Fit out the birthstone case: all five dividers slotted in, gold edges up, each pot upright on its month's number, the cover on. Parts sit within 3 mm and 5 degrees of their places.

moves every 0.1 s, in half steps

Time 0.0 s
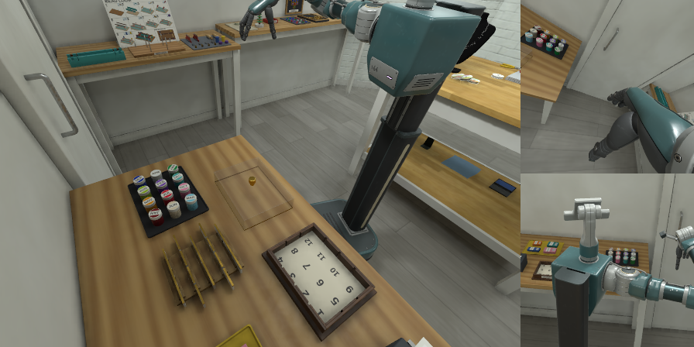C543 R504563505500600501403500474096t515488623i521606624m504606625r487607622l472604602e576543572

R504498498
hold
R503500499
Re511488502
Re514480504
R502500497e514474504
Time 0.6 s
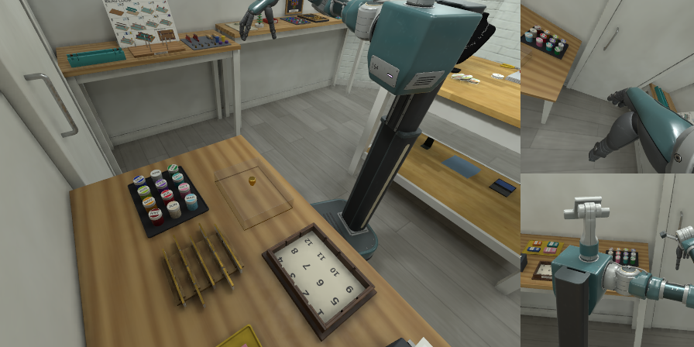C543 R504563506500600501403500474096t515488623i521606624m504606625r487607622l472604602e577541572

Re516472505
Re518468505
Re518464505
Re518462505
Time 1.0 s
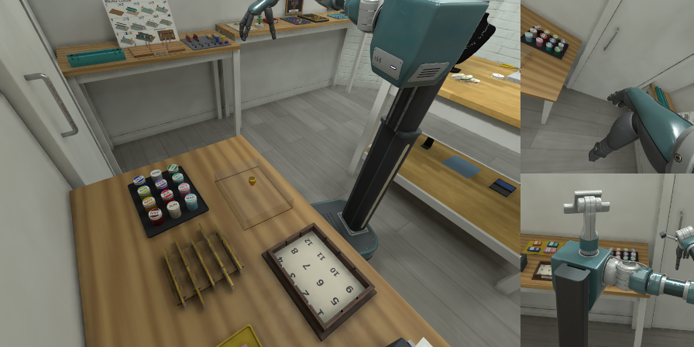C543 R504563505500600501403500474096t515488623i521606624m504606625r487607622l472604602e579534573

R504500498e517460504
Re517460504
Re514462504
Re512462503
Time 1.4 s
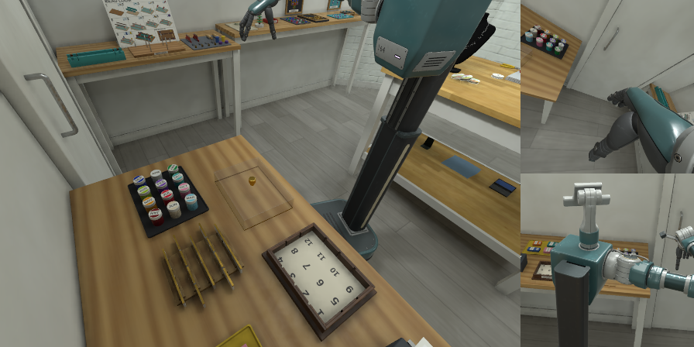C543 R504563505500600501403500474096t515488623i521606624m504606625r487607622l472604602e581526573

Re511462502
Re509462501
R503500499e508464503
Re508462503
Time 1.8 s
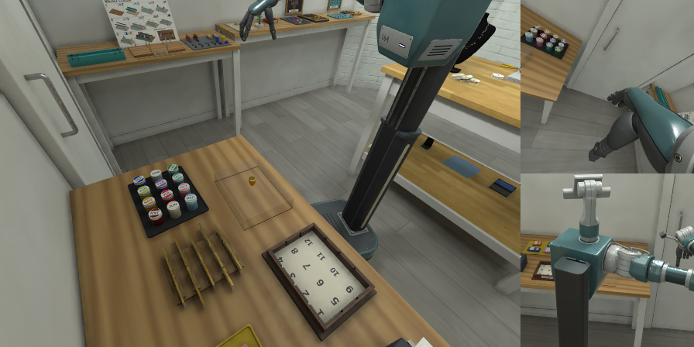C543 R504563505500600500403500474096t515488623i521606624m504606625r487607622l472604602e582519573

Re506458502
Re504454500
Re502454501
Re502456501
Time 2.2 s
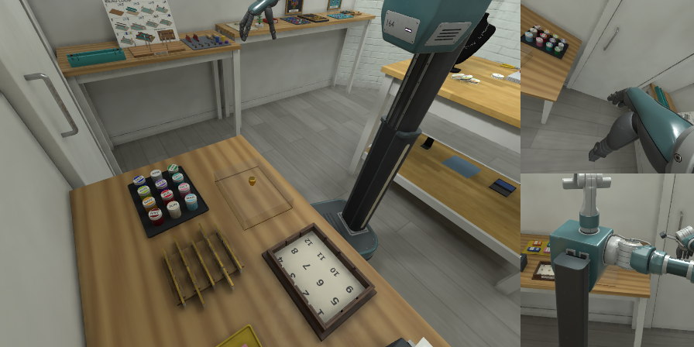C543 R504563505500600500403500474096t515488623i521606624m504606625r487607622l472604602e582509573

Re500464500
Re499474497
R504498498e502480501
Re503484499
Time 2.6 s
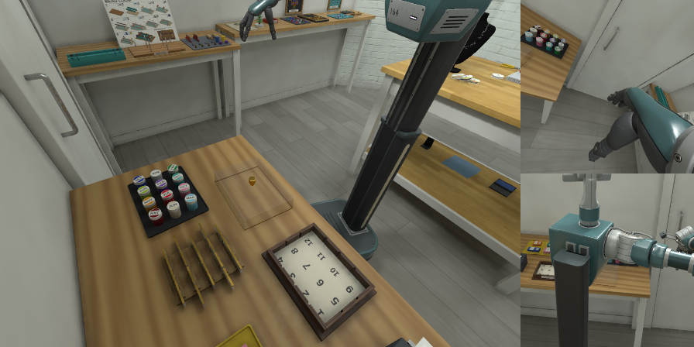C543 R504563505500600500403500474096t515488623i521606624m504606625r487607622l472604602e581503573

hold
hold
hold
hold
B501500501
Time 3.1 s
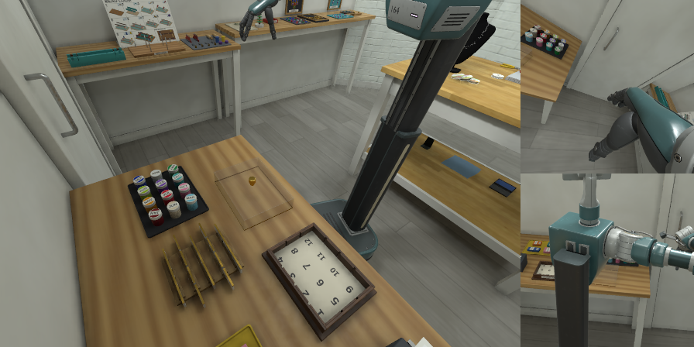C543 R504563505500600500403500474096t515488623i521606624m504606625r487607622l472604602e581503573

B504501508
B510501520
B518502533
B525504544
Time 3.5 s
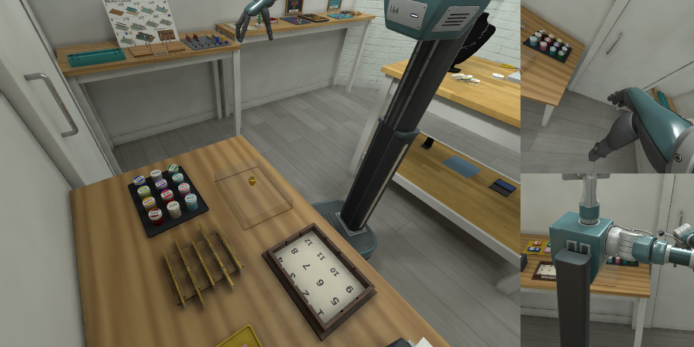C543 R499562498500600500405500469096t515488623i521606624m504606625r487607622l472604602e572503569

B530505554
B534506563
B538507570
B541508574
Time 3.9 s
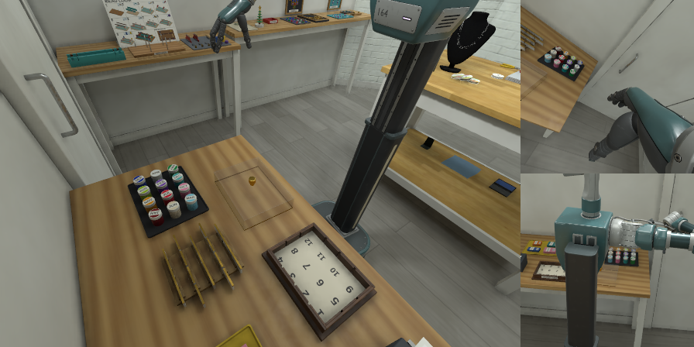C543 R479563468500600500412500453096t515488623i521606624m504606625r487607622l472604602e539503551

R502498497502500501500 B542508577
B542508578
B541508577
B540508574
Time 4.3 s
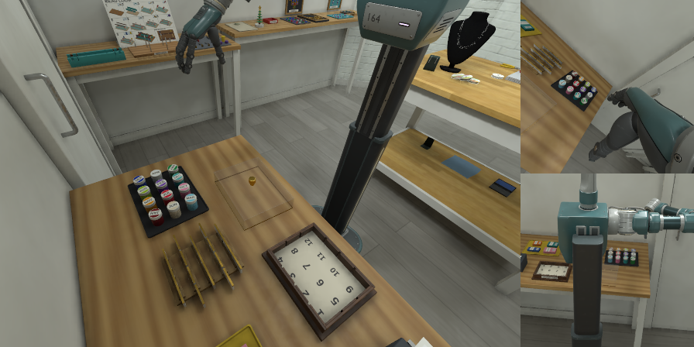C543 R465563430500600501423500436096t515488623i521606624m504606625r487607622l472604602e502503520

B537507569
B533506561
B528505552
B523504542
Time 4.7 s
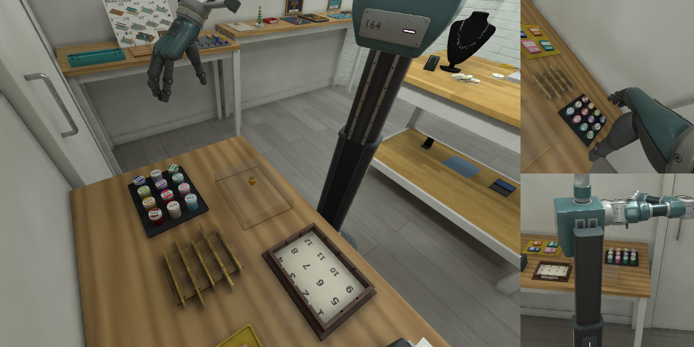C543 R459562388499600501439500421096t515488623i521606624m504606625r487607622l472604602e479502490

B517503531
R503500502 B510501519
hold
hold
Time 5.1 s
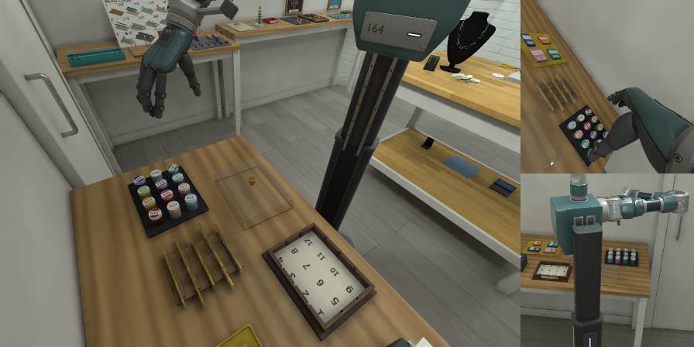C543 R459563375499600501444500417096t515488623i521606624m504606625r487607622l472604602e473502478

hold
hold
hold
hold
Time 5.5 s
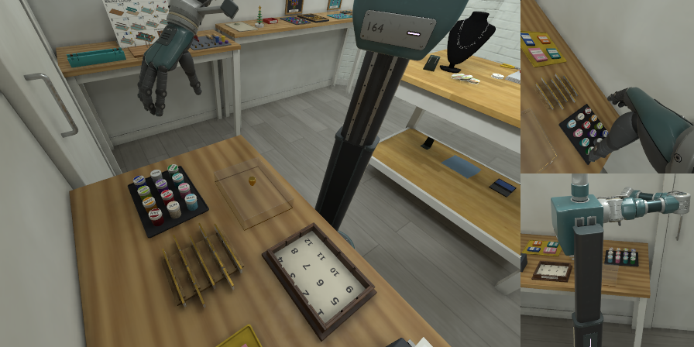C543 R459563377499600500444500417096t515488623i521606624m504606625r487607622l472604602e473503478

hold
hold
hold
hold
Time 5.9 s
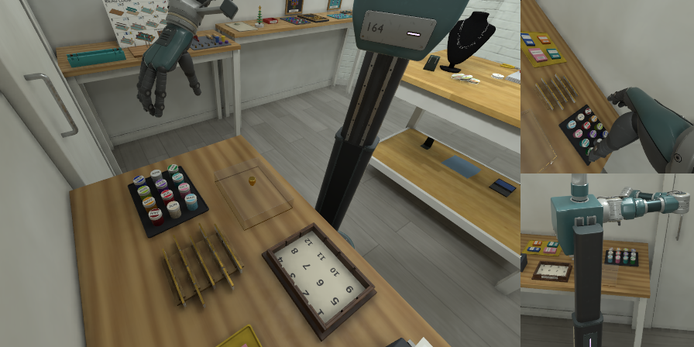C543 R459563376499600500444500417096t515488623i521606624m504606625r487607622l472604602e473503478

Rr500498500
Ri501500500m501500500r500475500l501490505
Ri502500500m502500500r501445484l504460505
Rr502440459l507438484
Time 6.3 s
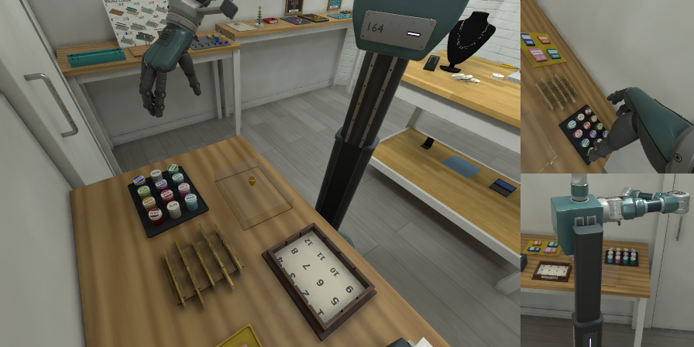C543 R459563376499600501444500417096t515488623i522605624m505606625r488565615l474578610e473503478

Ri502500500r502461446l506447457
Rr502486464l503474456
Rl500497472
Rr500500498l500500492
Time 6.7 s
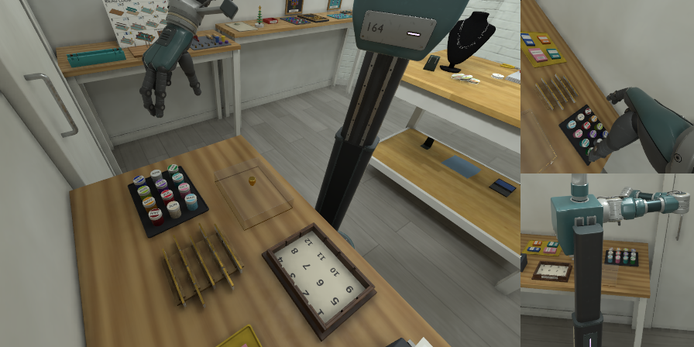C543 R459563376499600500444500417096t515488623i524605624m506606625r490540570l478539562e473503478

Rr500501496l501501496
R507500497499502497500
R515500488495504490500r500500498
R527500477490506482500r500500499l500500499
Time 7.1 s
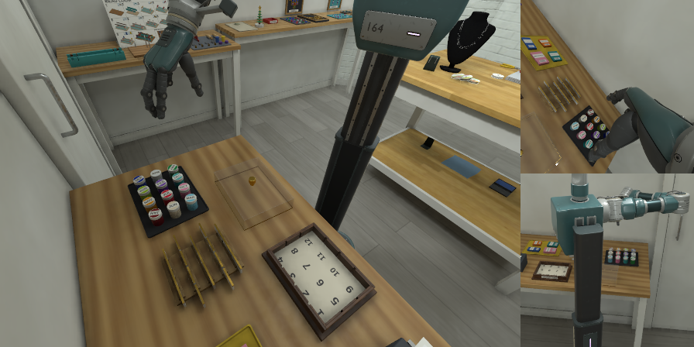C543 R460563374505600498442501418096t515488623i524605624m506606625r490540567l479539560e472503478

R539500465487510473500
R551500454483514460500
R561496442480520449500
R571490434478524438500
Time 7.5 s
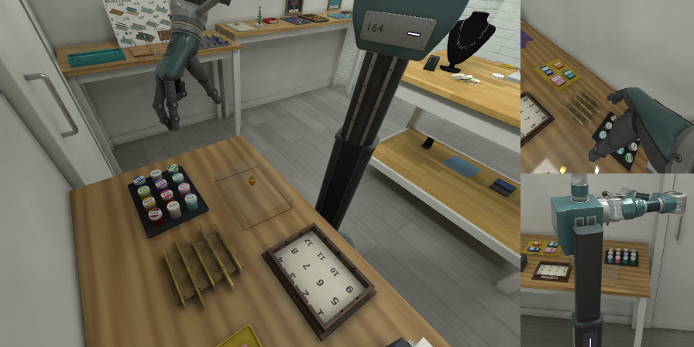C543 R470563365529595486436508424096t515488623i524605624m506606625r490540566l479539559e469505473

R578480426478528427500
R581470421479534418500
R581460419481538407500e484534459
R577450416486540396500e484542459
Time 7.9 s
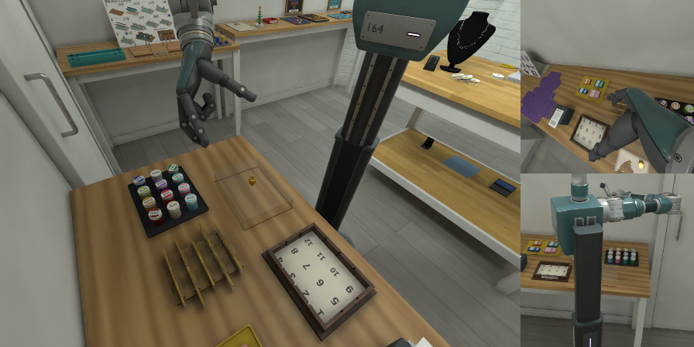C543 R488555347570559461433538437096t515488623i524605624m506606625r490540566l479539559e464511464

R567440417492542386500e486546455
R554432416498544377500e490552453
R536430418504544367500e494560454
R515436422510544359500e500562452
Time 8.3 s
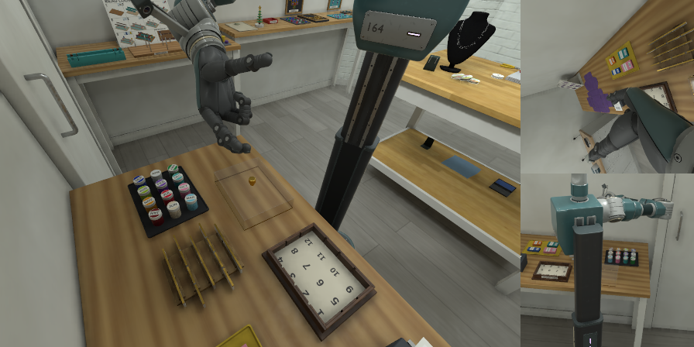C543 R499537326570478432482587454096t515488623i524605624m506606625r490540566l479539559e462522453

R494446425515542355500e506568454
R478462431519538351500
R464482437523532346500
R456504446525528343500
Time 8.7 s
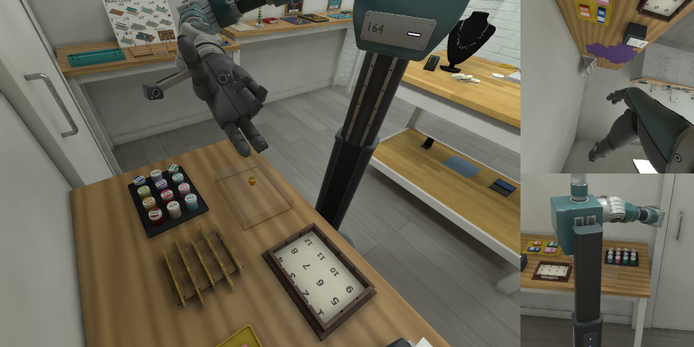C543 R490529310500449414565565461096t515488623i524605624m506606625r490540566l479539559e464536443

R454526454527524344500
R457546460524522347500
R464562467524520351500
R476574475522518355500
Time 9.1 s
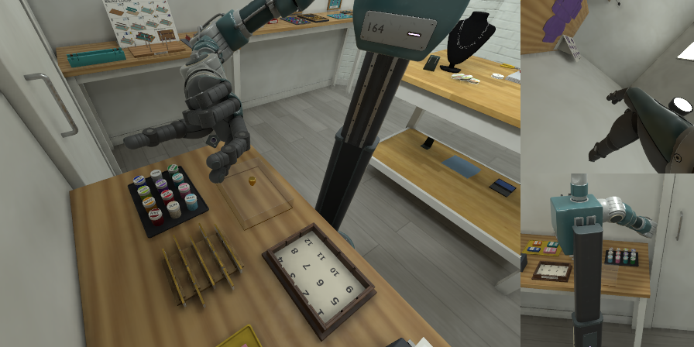C543 R479539303453490412588490454096t515488623i524605624m506606625r490540566l479539559e471552437

R486580481519516363500
R496584488518514372500e545556486
R505578492516514382500e540544490
R512572496513514394500
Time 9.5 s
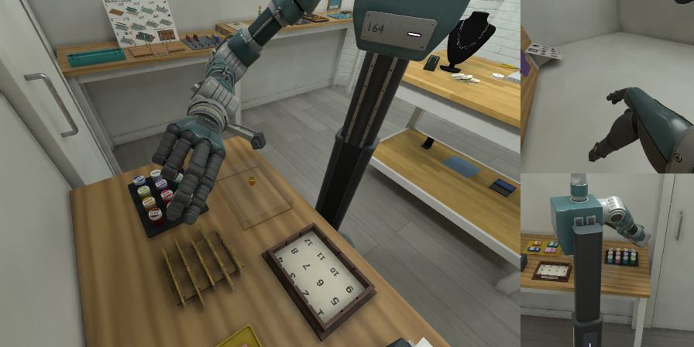C543 R478561300467551421532427439096t515488623i524605624m506606625r490540566l479539559e480565434

R517564499512512408500
R521556501511510419500
R521544501507508433500
R516534501506508449500
